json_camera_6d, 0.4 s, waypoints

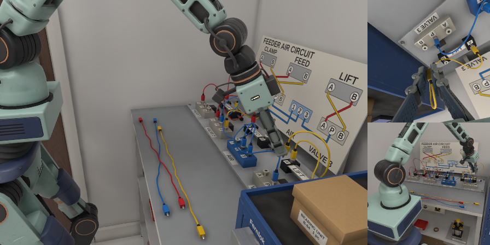R 226 55 659, 47 82 31, 15 -42 89, 12. Base. Camera 504, 2 -90 -43
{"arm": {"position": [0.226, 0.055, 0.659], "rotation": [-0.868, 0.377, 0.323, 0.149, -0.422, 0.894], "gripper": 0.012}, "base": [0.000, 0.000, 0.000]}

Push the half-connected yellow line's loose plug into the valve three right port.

{"arm": {"position": [0.238, 0.103, 0.678], "rotation": [-0.789, 0.463, 0.405, 0.218, -0.405, 0.888], "gripper": 0.000}, "base": [0.000, 0.000, 0.000]}
